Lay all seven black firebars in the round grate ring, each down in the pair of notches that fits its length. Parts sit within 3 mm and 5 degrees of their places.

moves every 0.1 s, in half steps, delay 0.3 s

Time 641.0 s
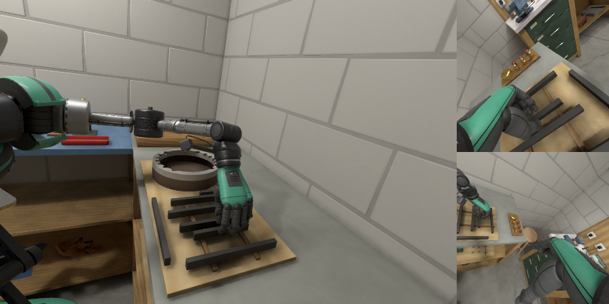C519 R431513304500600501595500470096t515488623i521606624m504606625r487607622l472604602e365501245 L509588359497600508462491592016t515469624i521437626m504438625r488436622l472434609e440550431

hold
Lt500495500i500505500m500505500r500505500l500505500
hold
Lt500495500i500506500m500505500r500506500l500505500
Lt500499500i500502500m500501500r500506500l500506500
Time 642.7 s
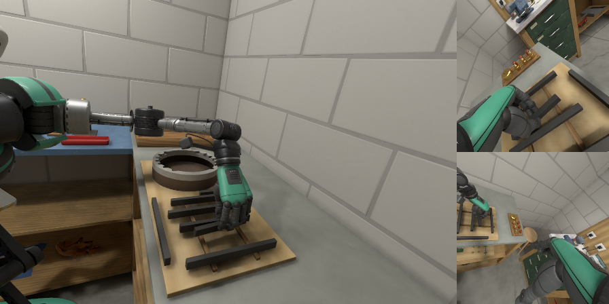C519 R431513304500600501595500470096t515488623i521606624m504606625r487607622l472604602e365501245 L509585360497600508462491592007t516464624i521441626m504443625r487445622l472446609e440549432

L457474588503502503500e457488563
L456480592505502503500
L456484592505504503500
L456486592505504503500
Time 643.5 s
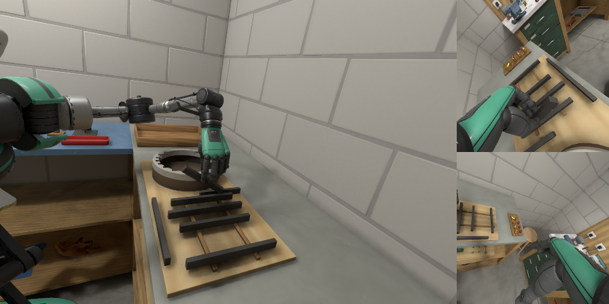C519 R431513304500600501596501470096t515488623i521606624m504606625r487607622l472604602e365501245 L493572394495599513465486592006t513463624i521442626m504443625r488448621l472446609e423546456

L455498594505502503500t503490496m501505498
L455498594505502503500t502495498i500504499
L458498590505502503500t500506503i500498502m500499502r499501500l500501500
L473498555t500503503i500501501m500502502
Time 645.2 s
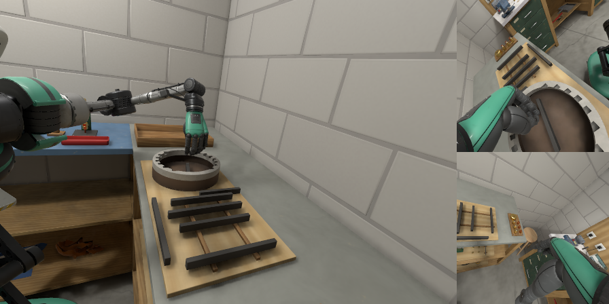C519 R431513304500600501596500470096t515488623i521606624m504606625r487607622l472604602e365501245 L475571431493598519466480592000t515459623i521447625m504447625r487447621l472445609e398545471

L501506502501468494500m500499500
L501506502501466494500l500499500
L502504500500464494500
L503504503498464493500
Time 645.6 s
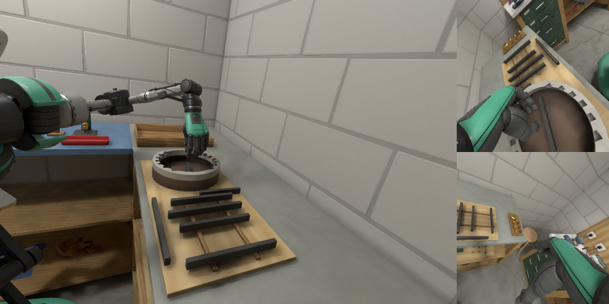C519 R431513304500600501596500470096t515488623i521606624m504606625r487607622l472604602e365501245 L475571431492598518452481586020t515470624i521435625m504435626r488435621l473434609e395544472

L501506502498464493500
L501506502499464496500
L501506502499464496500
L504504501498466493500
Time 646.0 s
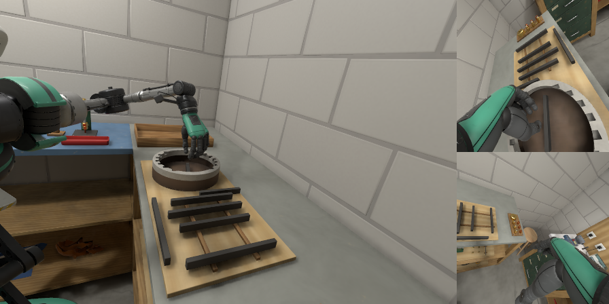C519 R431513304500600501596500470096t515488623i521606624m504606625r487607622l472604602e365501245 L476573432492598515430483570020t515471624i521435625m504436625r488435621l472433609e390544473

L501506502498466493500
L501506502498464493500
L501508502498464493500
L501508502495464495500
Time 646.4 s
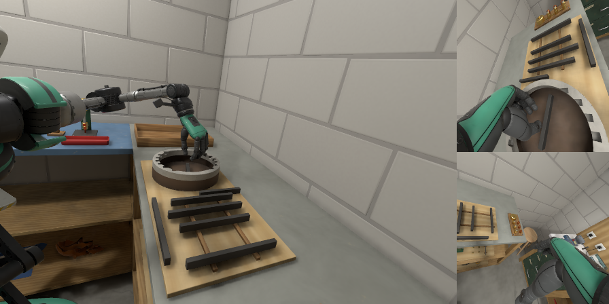C519 R431513304500600501595500470096t515488623i521606624m504606625r487607622l472604602e365501245 L476574432492599512414487549020t515471624i521435625m504436625r488435621l472433609e386543474

L501508502495464495500e491504502
L501510502496464493500
L501512502496466493500
L501514502495466495500
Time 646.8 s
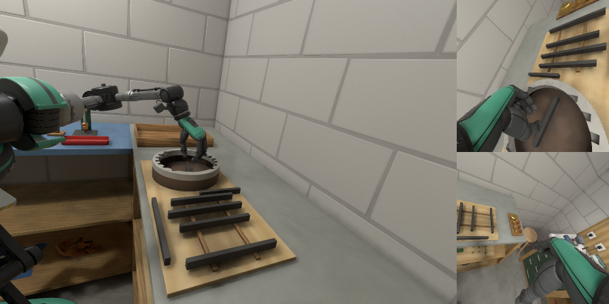C519 R431513304500600501596500470096t515488623i521606624m504606625r487607622l472604602e365501245 L477576433494600508403492525020t515471624i521435625m504436625r488435621l472433609e383542475

L502516500495470495500
L502518500497474495500
L500520500499482498500
L500520502498490500500
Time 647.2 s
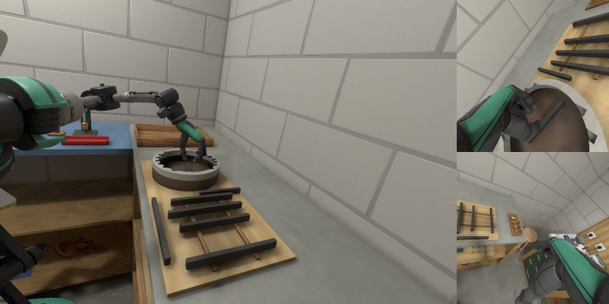C519 R431513304500600501596500470096t515488623i521606624m504606625r487607622l472604602e365501245 L477578433497600503400497499020t515471624i521435625m504436625r488435621l472433609e381542475

L500514500
L500506500
hold
hold
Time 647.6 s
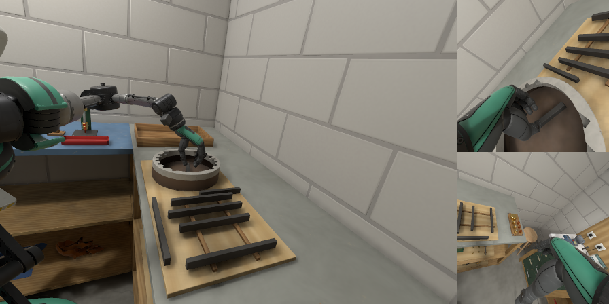C519 R431513304500600501595500470096t515488623i521606624m504606625r487607622l472604602e365501245 L478583433499600501401499485020t515471624i521435625m504436625r488435621l472433609e381542475

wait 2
L498496500500498498500
L496492499500496498500
L494494500498496500500
L494500500498496500500
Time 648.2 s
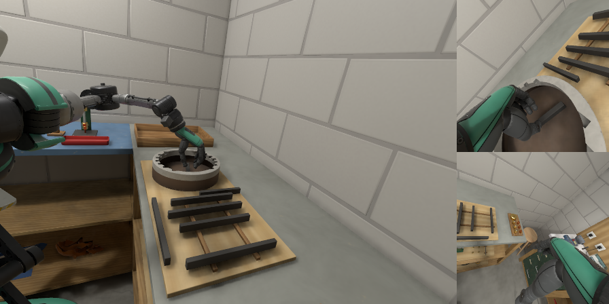C519 R431513304500600501595500470096t515488623i521606624m504606625r487607622l472604602e365501245 L478584433499600501401499484020t515471624i521435625m504436625r488435621l472433609e381542475

L496506501
L500508500500498500500
L500506500
hold
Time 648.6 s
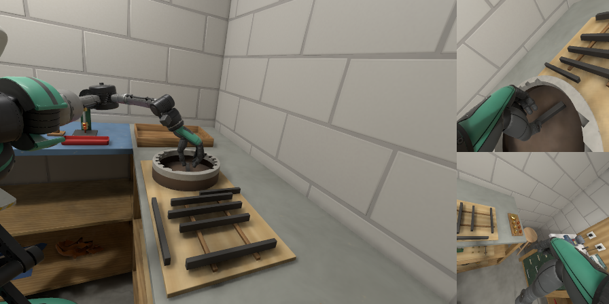C519 R431513304500600501596500470096t515488623i521606624m504606625r487607622l472604602e365501245 L477583433500600500402500482020t515471624i521435625m504436625r488435621l472433609e380542475

hold
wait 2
L500510500
L500520500
L500526500
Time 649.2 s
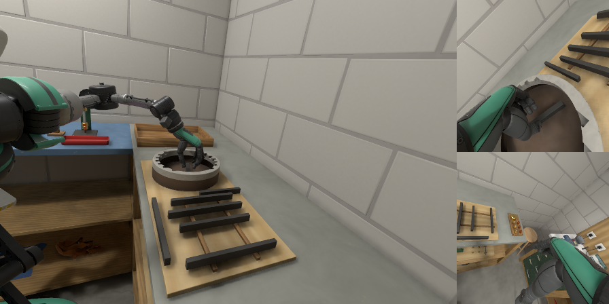C519 R431513304500600501596500470096t515488623i521606624m504606625r487607622l472604602e365501245 L477584433500600500402500481020t515471624i521435625m504436625r488435621l472433609e380542475

L500524498
L498520500
L500514500
L500508500
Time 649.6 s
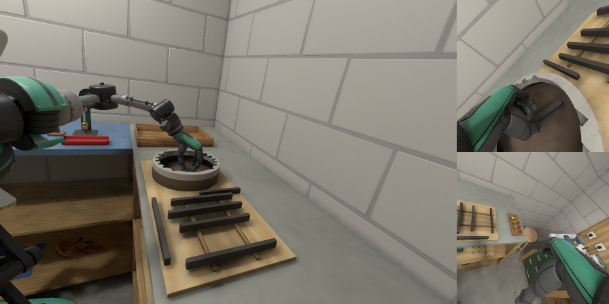C519 R431513304500600501596500470096t515488623i521606624m504606625r487607622l472604602e365501245 L477588433500600500402500481020t515471624i521435625m504436625r488435621l472433609e380541475

hold
hold
Lt500497500i500502500m500502500r500502500l500503500
Lt500495500i500505500m500504500r500505500l500505500
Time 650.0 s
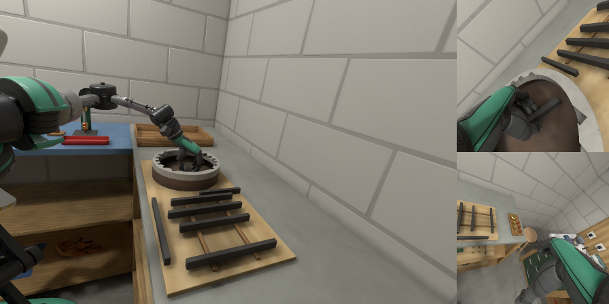C519 R431513304500600501595500470096t515488623i521606624m504606625r487607622l472604602e365501245 L477591433500600500402500481020t515471624i521435625m504436625r488435621l472433609e380541475

Lm500504500l500505500
Lt500496500i500505500m500504500r500505500l500505500
Lt500496500i500505500m500504500r500505500l500505500
Lt500496500i500503500m500505500r500505500l500505500
Lt500498499m499500500r500504500
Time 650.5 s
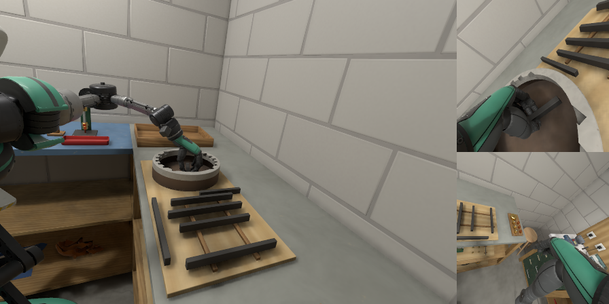C519 R431513304500600501596500470096t515488623i521606624m504606625r487607622l472604602e365501245 L477591433500600500402500481012t515467624i521439625m504439625r488439622l472438609e380541475

Lt501492497i500504498m500500499r500501500
Lt501487495i500506497m500501498r500502499
Lt501485495i500507497m500503498
L500496500t501487496m500503499
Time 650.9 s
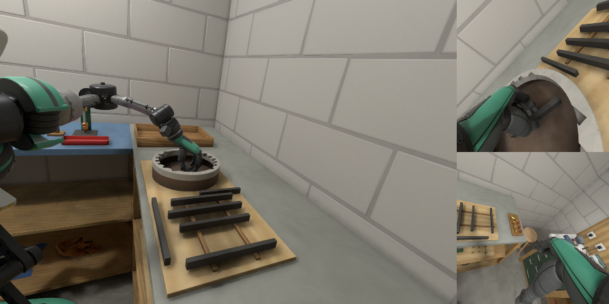C519 R431513304500600501595500470096t515488623i521606624m504606625r487607622l472604602e365501245 L477591433500600500402500481009t515466625i521441626m504442626r488444622l472444609e380541475

L500490500
L500480500498502500500
L498462501500506500500
L497448505502510500500e496506501
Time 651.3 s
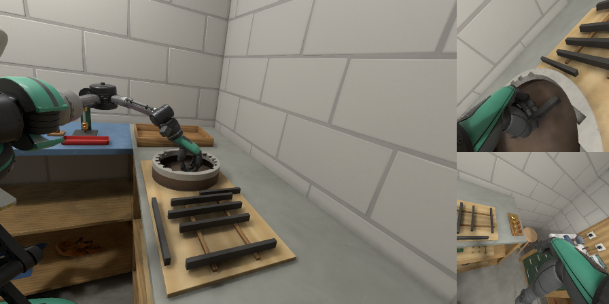C519 R431513304500600501596500470096t515488623i521606624m504606625r487607622l472604602e365501245 L477591433500600500402500481007t515464624i521441625m504442624r488444622l472444609e380541475

L494446509502518500500
L493452513501526502500
L492462516503532503500
L489470518503536503500
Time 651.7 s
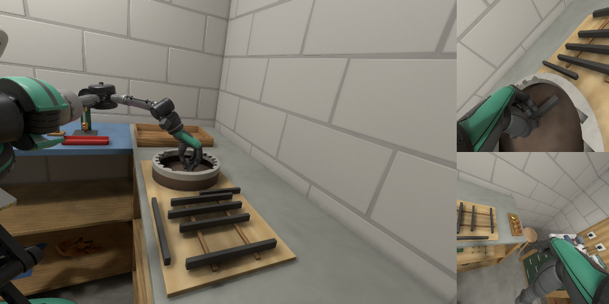C519 R431513304500600501595500470096t515488623i521606624m504606625r487607622l472604602e365501245 L476584434500600500401500485007t516464624i521441625m504442625r488444622l472444609e379542475

L489476518503536503500
L489482518503536503500
L489486518503536503500
L489488518503536505500
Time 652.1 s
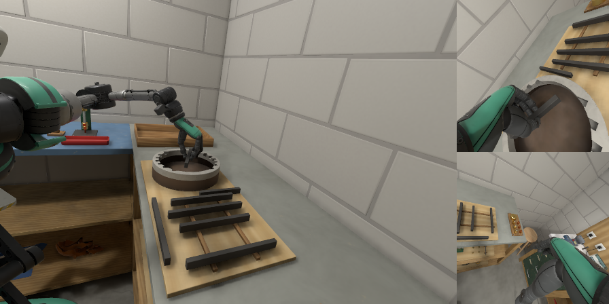C519 R431513304500600501596500470096t515488623i521606624m504606625r487607622l472604602e365501245 L475576437498600502400498508007t516464624i522441625m504442625r488444622l472444609e376542475

L489488518503536505500
L490490516503536505500
L490492516503534505500t499488496r500503499
L490494516503534505500
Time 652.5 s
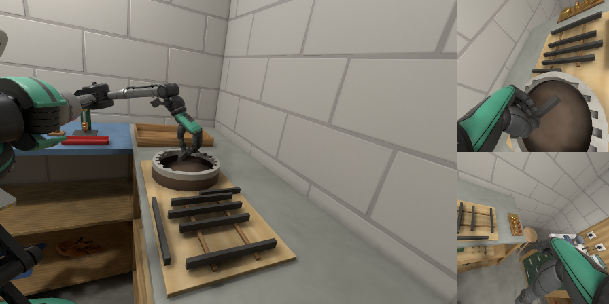C519 R431513304500600501596500470096t515488623i521606624m504606625r487607622l472604602e365501245 L472573441496600505406495533007t516464624i522441625m504442625r488444622l472444609e374542475

L489494518503536505500e515510500
L489494518502536507500
L489494518502536507500
L490492516502536507500
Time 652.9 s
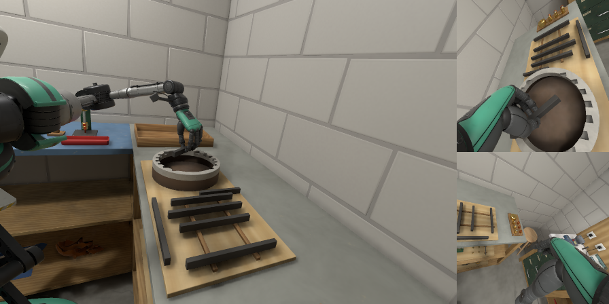C519 R431513304500600501596500470096t515488623i521606624m504606625r487607622l472604602e365501245 L470572445495600508418491556007t515464624i521441625m504442625r487444622l472444609e375543475

L489494518502534507500
L490496516502534507500
L490496516502534507500
L492496516500532506500
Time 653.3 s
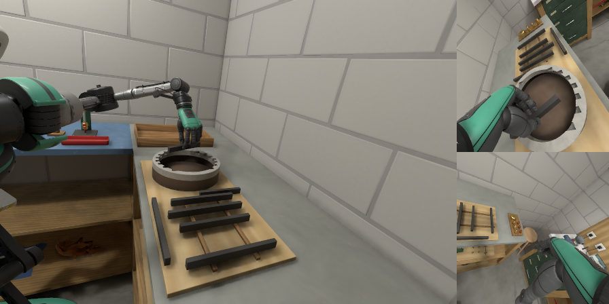C519 R431513304500600501595500470096t515488623i521606624m504606625r487607622l472604602e365501245 L468571449493599511437487576007t515464624i521441625m504442625r487444622l472444609e379544475

L492498515500526506500
L493500511500522506500
L496504507501514504500
L498508501502506500500
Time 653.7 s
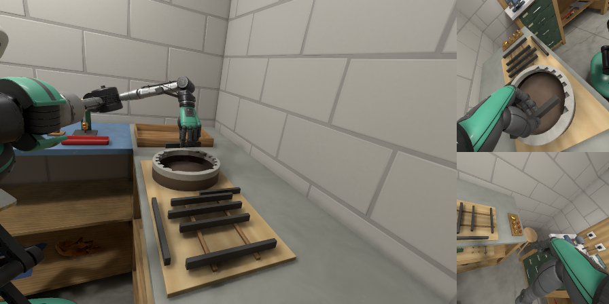C519 R431513304500600501596500470096t515488623i521606624m504606625r487607622l472604602e365501245 L466571452492599514458483589007t515464624i521441625m504442625r487444622l472444609e384544475

L498506500502502500500
hold
hold
hold
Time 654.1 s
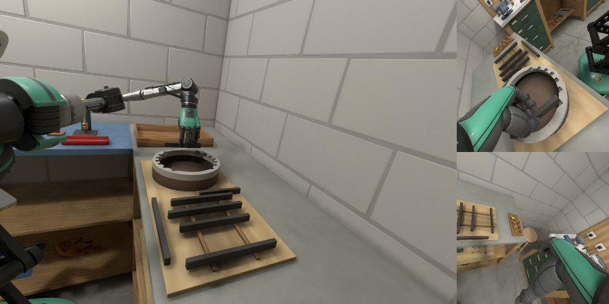C519 R431513304500600501596500470096t515488623i521606624m504606625r487607622l472604602e365501245 L465572454491598516469482593007t515464624i521441625m504442625r487444622l472444609e386544474

Lt499488496r501504498
hold
hold
hold
L498506501505500497500i499508498r500502499
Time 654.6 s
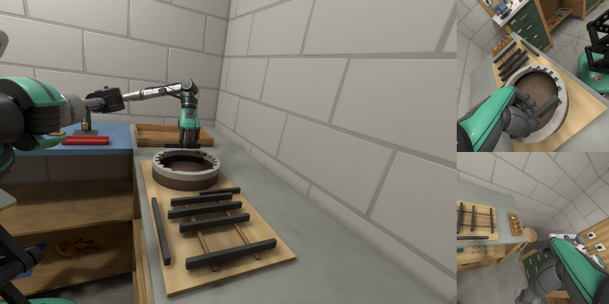C519 R431513304500600501596500470096t515488623i521606624m504606625r487607622l472604602e365501245 L465572454490598516469482593007t515464624i521441625m504442625r488444622l472444609e386544474

L495516503507498496500
L496518501507498498500
L498514500
L500510500
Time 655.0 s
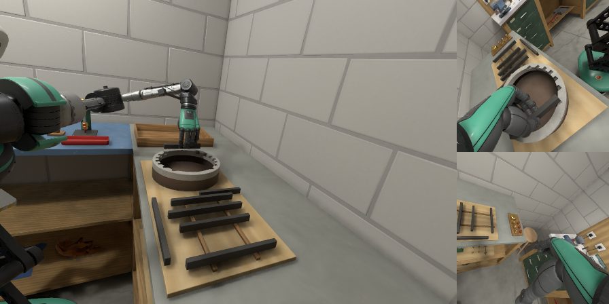C519 R431513304500600501596500470096t515488623i521606624m504606625r487607622l472604602e365501245 L465574454491598518469480593007t515464624i521441626m504442625r488444621l472444609e385544474

L500506500
L500502500
L502500499
L503500497
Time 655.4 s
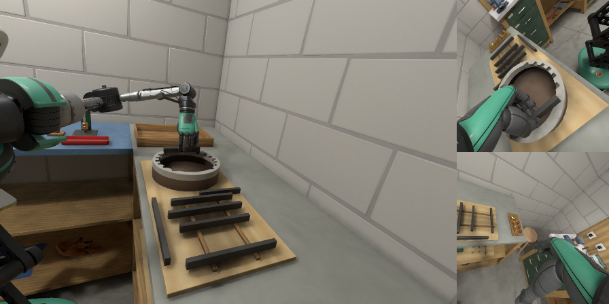C519 R431513304500600501596500470096t515488623i521606624m504606625r487607622l472604602e365501245 L465577455492598520468478592007t515464624i521441626m504442625r487444621l472444609e384544475

L503502495498500500500
L501500496495500497500
L499500498489500495500
L498500501482500491500
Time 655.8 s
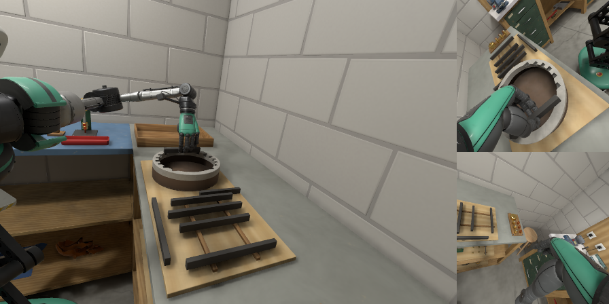C519 R431513304500600501596500470096t515488623i521606624m504606625r487607622l472604602e365501245 L465577454492598520468478592007t515464624i521441626m504442625r487444621l472444609e384544475

L497502505478500488500
L496504507478500490500
L497506505481500493500
L497502503489500495500
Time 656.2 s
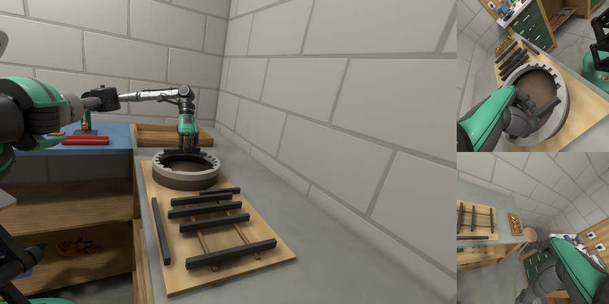C519 R431513304500600501596500470096t515488623i521606624m504606625r487607622l472604602e365501245 L465578454496599510467489594007t515465624i521442626m504442625r488444621l472444609e382544475

hold
hold
hold
L500500498t499494498i500503499m500501500r500501499
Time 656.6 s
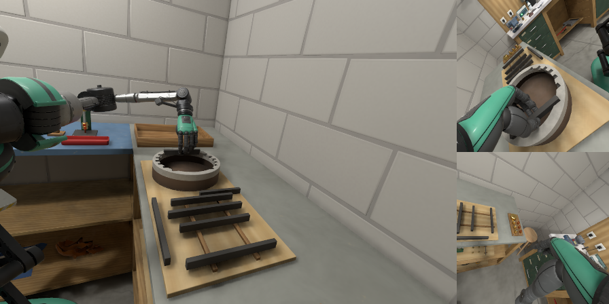C519 R431513304500600501595500470096t515488623i521606624m504606625r487607622l472604602e365501245 L465579455501600499467501594007t515465624i521442626m504442625r488444621l472444609e378544475

L501500496t500499500i500501500m500501500r500501500
L501498496t500501500i500499500m500499500r500499500l500499500
L501496496t500501500i500498500m500498500r500498500l500498500
L501492496t500501500i500497500m500497500r500497500l500497500
L501484496t500501499i500497500m500497500r500496500l500496500
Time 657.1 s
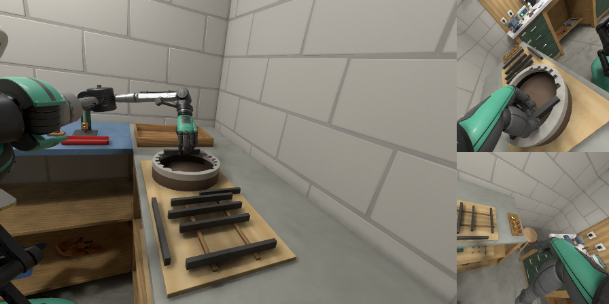C519 R431513304500600501596500470096t515488623i521606624m504606625r487607622l472604602e365501245 L465579454501600499467501594009t515466625i521442626m504443625r487444621l472444609e378544475

L502470490t500501499
L506464483
L518470461t500502500i500497500m500497500r500495500l500493500
L528478439502498500500
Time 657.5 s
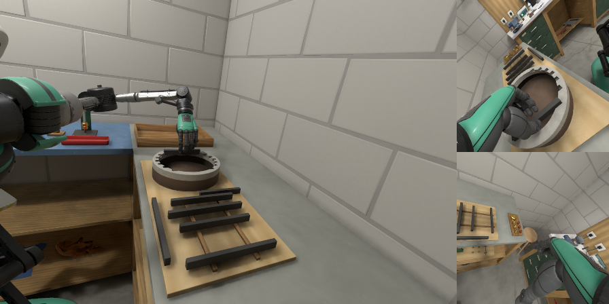C519 R431513304500600501596500470096t515488623i521606624m504606625r487607622l472604602e365501245 L465577454501600499467501594015t515469624i521438626m504439625r487441621l472440609e378544475

L537488421
L542496410500498500500m500499501
L543502404
L543506404500498500500m500499500
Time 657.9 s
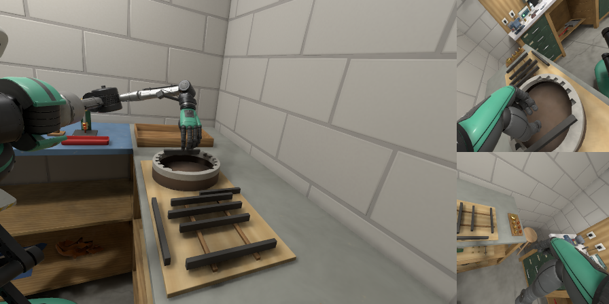C519 R431513304500600501595500470096t515488623i521606624m504606625r487607622l472604602e365501245 L470571444501600500466500594019t515471624i521436626m504436625r487436621l472433609e383544475

L543508404
L543510404498498500500
L545512404
L545514404500498500500e566502467
